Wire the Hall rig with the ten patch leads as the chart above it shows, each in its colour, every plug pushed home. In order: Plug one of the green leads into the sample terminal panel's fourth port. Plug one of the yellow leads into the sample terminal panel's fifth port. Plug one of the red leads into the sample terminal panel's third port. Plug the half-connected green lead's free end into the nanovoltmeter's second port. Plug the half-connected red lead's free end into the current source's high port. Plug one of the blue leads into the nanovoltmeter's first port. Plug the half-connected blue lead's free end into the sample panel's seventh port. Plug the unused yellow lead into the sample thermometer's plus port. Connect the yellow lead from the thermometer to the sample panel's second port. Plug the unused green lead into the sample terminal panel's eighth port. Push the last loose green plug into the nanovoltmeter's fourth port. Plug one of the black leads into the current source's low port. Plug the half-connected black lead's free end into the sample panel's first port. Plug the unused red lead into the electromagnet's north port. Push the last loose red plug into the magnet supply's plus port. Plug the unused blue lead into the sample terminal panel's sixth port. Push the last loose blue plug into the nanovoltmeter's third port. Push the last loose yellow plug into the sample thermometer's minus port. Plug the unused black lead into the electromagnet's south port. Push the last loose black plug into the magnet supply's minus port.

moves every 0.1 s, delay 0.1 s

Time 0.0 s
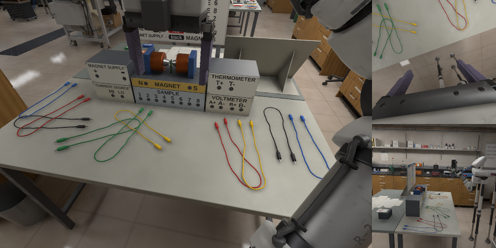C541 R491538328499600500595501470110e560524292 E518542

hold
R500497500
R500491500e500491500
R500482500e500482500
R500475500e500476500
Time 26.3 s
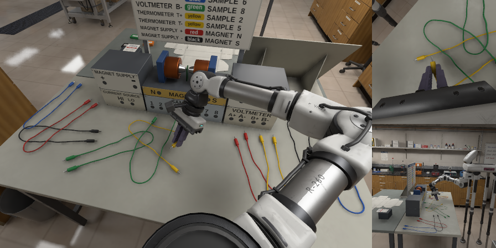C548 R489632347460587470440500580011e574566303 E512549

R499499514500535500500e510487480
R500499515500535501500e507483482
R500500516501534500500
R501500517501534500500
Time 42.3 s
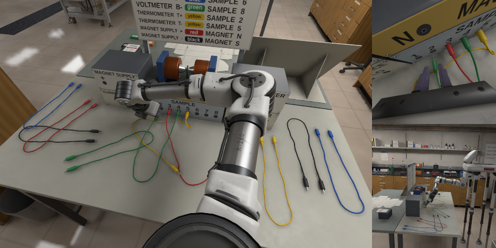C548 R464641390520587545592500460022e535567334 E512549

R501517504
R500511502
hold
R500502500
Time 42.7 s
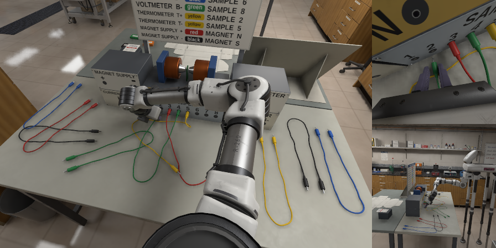C548 R465647392520587546592500460022e534571335 E512549

R500501500500500500478
hold
hold
hold
hold
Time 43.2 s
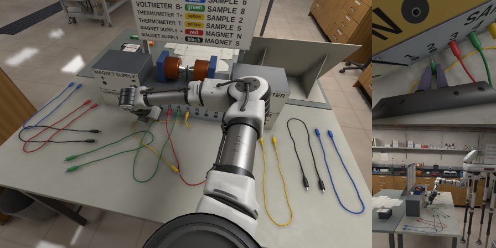C548 R465647392520587546592500460012e534571335 E512549

hold
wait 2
R500488496
R501474491500499500500e506483496
R507463481501498500500e517475490
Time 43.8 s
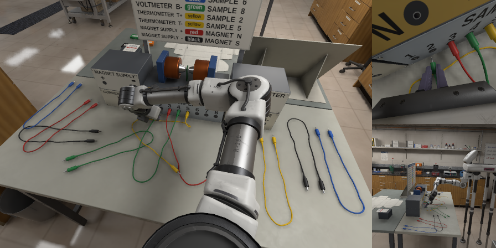C548 R465644391520587546592500460012e535570334 E512549

R515463471500497500500e524474485
R522469464500497500500e531477480
R527474462500497500500e535479476
R535480464500498499500e540482471
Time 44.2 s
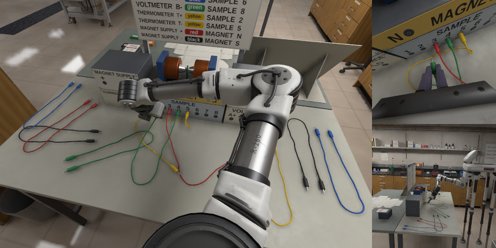C548 R471631379518586547593501464012e543561329 E512549

R542484468500498499500e541485466
R548489473499497499500e545489459
R551492478499497500500e546491453
R553496482500497500500e544494449
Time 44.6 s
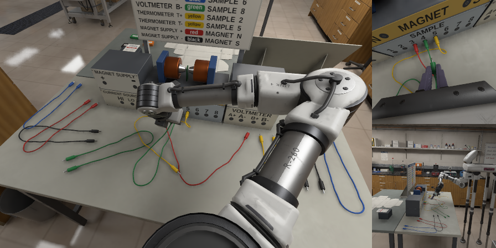C548 R488625367516586548595500468012e560554316 E512549

R553498485500497500500e540496446
R554500487500497500500e536499443
R555502489500497500500e531500441
R555504491500497500500
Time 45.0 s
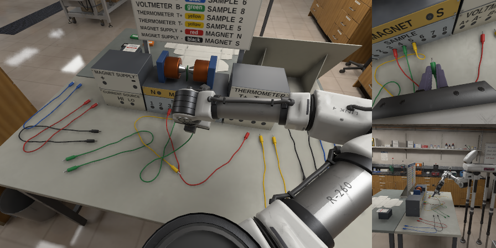C548 R509624361514586549596500472012e577553294 E512549

R554506493500497499500
R554510495500498499500e517508449
R553515498500498499500e513508454
R550521504500498500500e510511464
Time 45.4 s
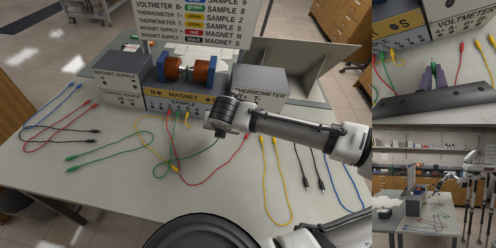C548 R531627359513586550597500475012e587555271 E512549

R545525510500497500500e507515477
R536525516e505517492
R526522519e503516503
R515516519e501511510
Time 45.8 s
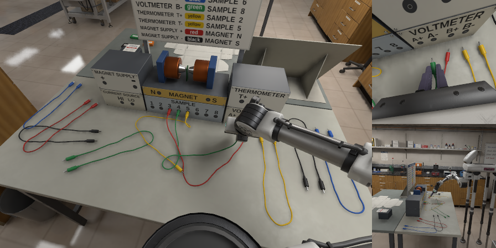C548 R548636363511586550598500479012e590560261 E512549

R507510515e500508511
R502504509501499500500e500502505
Re500502501
hold
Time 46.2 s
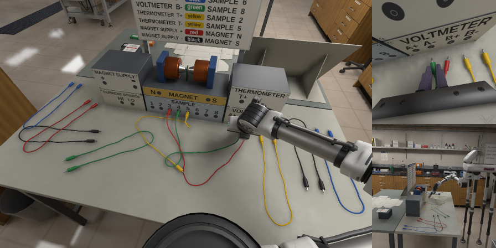C548 R551640368511585551598500479012e590564265 E512549

hold
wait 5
R503499506501500500500
R505499511503500499500
R505499513
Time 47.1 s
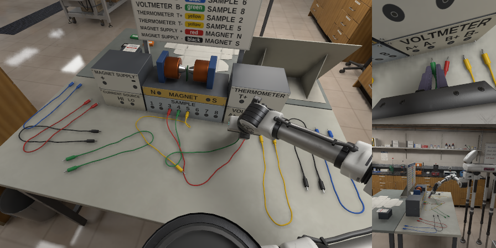C548 R551640369511585551598500479012e590565265 E512549

R503500511
R502499510
R502500509
R502500509e499498506
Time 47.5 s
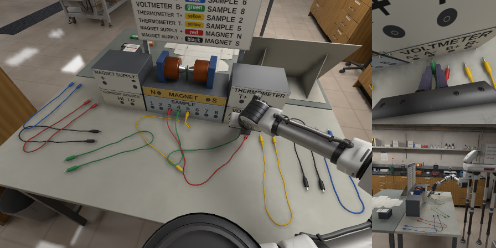C548 R553640374511584553598500479012e590566267 E512549

R502500509e498499508
R503500512501500500500e498499508
R503500514
R503500512
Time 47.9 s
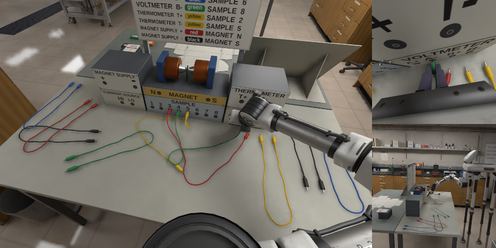C548 R553640377511584553598500479012e589565270 E512549

hold
R501500503
R500500499
R500500498
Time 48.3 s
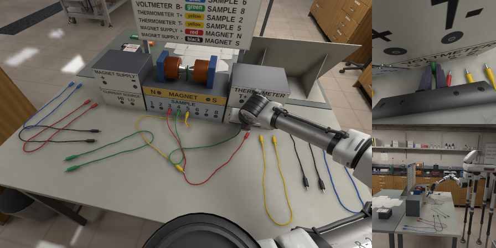C548 R554639378511584553598500479012e589565271 E512549

R500499498501500500510
hold
R500499499
hold
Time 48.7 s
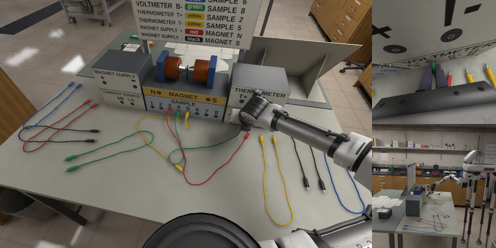C548 R554639378511583554598500479012e589566270 E512549

hold
hold
hold
hold
R499490491
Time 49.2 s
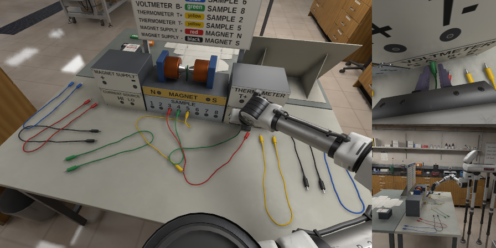C548 R554639377511583554598500479022e589566270 E512549

R499481483499501500500
R501482480499507500500
R504491484498514500500e499490497
R505500486498517501500e498493503
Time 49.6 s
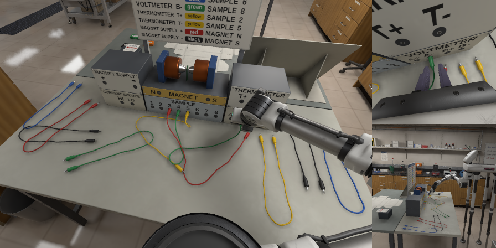C548 R554634371514584552596500473022e589562265 E512549

R506502487497518501500e499496505
R506503487498516501500e499500504
R506503490498514501500
R505503492498511501500
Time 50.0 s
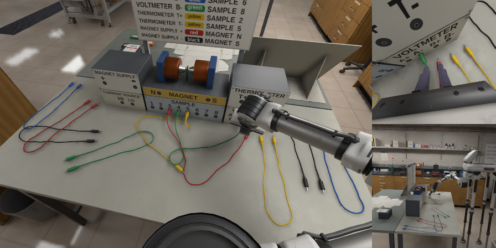C548 R556635366525586545588500452022e589561266 E512549

R503502494499508501500
hold
hold
hold
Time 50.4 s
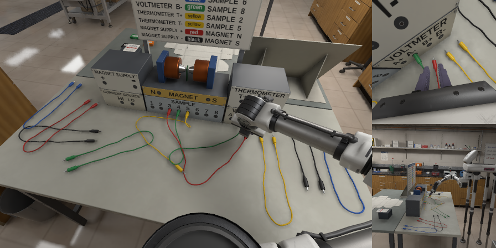C548 R557635364528587542583500444022e589561267 E512549

R500500500
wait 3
R501511502500501500500
R502521504
R503526505499501500500e500513510
R503521505
R502515503
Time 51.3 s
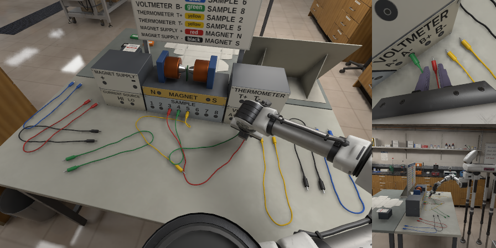C548 R558642365528587541582500443022e589565269 E512549

R501511500
hold
hold
R500500500
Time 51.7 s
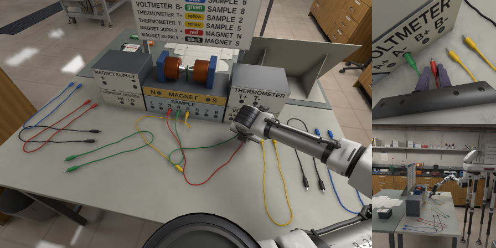C548 R559647366528587540582500443022e589568270 E512549

R500500500500500500478
R500501500
hold
hold
hold
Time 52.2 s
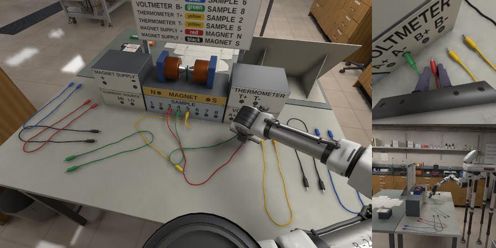C548 R559647366528587541582500443020e589568270 E512549

hold
hold
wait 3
R497486498500499500500
R491472497500498500500e498481497
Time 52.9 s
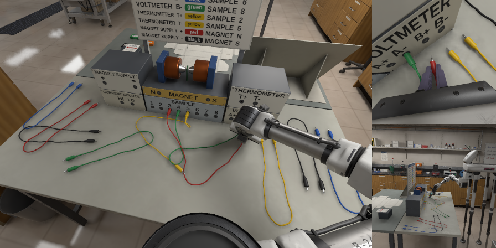C548 R559647366528587540582500443011e589568270 E512549

R478463499500496499500e496476503
R465465503500496499500e493478515
R454470508500496500500e491483525
R449475510500496500500e488487533
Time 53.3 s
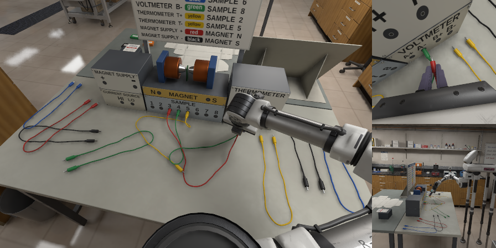C548 R548633366527587542585499447011e588560272 E512549

R446482510500496500500e485491538
R445487510500496500500e482493541
R444490511501496500500e479496543
R444493511501496500500e476498544
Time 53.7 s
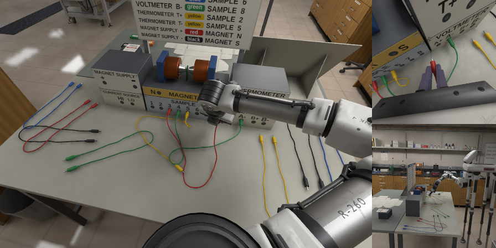C548 R527626370525587544588499452011e582556287 E512549

R443495511500495501500e472498544
R443497511500495501500e470500543
R443498511500495500500e466501543
R443499510500495500500e464503541
